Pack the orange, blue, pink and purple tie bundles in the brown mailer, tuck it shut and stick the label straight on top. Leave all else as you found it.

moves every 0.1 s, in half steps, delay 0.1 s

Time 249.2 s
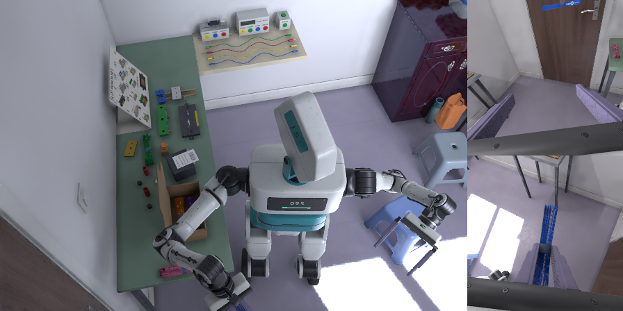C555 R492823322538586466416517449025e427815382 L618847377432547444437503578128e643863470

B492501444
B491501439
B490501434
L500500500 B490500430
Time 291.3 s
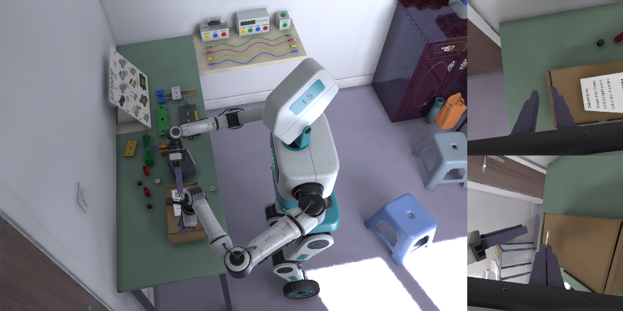C555 R420876464513555417489584554000e477855551 L423880426467594494483500598027e485816366

hold
hold
hold
hold
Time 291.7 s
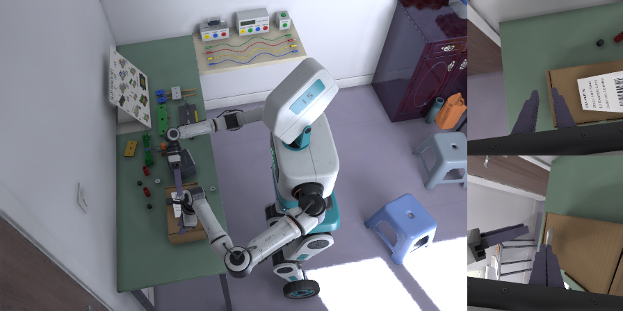C555 R420876463513555417488584554000e477855551 L423880426467594494483500598027e485816366

hold
hold
hold
R500518502 L498506524
R499534504 L494512552
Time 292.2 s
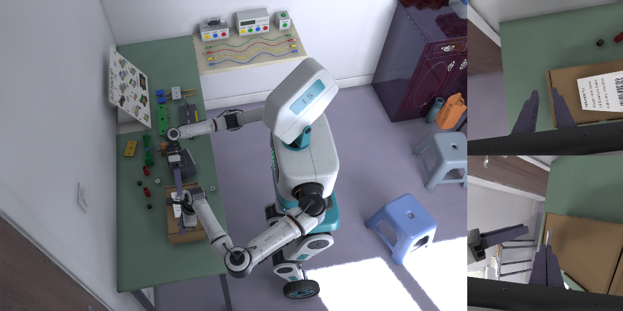C555 R420876463513555417488584554000e477855551 L423880426467594494483500598027e485816366

R498540510498500498500 L490518571498500500500
R497536516 L488520577
R497534516 L488524571
R497536516 L490528559
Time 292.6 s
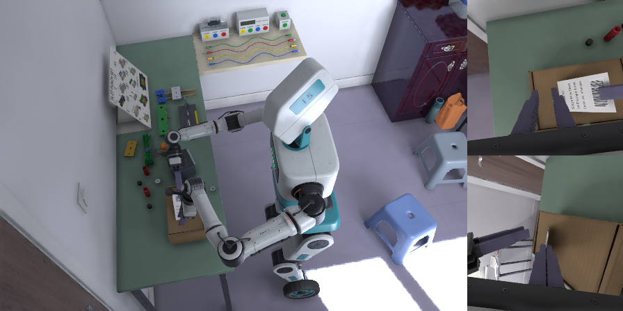C555 R419884466514554417489584553000e479857551 L421884442467594493483501598027e477819382

R496538512 L493532541
R497536508 L496536526
R499522504 L498536514
L499532508
